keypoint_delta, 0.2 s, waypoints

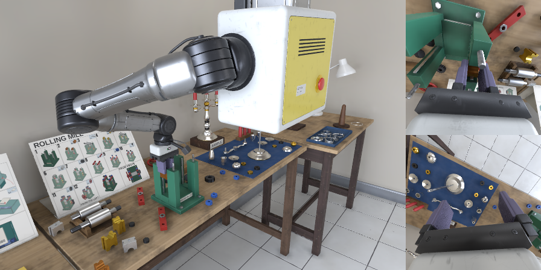R 238 305 1311, 37 93 -5, -12 0 -99, 94. L -151 465 976, -1 100 0, -67 0 -75, 24. Base. Camera 625, -1 32 95, 100 2 0

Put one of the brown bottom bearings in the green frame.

R500500500 L500515500516499518484499483 B500500500
